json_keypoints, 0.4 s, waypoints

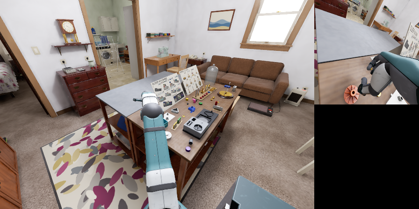R 640 -471 86, 18 12 -98, 57 -82 0, 16, tips 17 25 107, 17 69 107, 6 43 74. Base. Head -49 33. Camera -21 105 680, 56 -64 -53, -76 -65 -1
{"arm": {"points": [619.1, -485.6, 203.5, 629.8, -456.2, 86.2, 650.4, -486.2, 86.3], "thumb": [16.9, 24.7, 106.5], "index": [17.1, 68.9, 107.2], "middle": [6.4, 43.4, 74.0]}, "base": [0.0, 0.0, 0.000], "head": [-0.858, 0.569]}

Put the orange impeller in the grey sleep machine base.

{"arm": {"points": [599.1, -458.5, 123.5, 609.1, -429.1, 6.2, 630.0, -459.2, 6.2], "thumb": [17.0, 24.3, 106.1], "index": [17.0, 69.0, 107.2], "middle": [6.6, 43.6, 74.4]}}
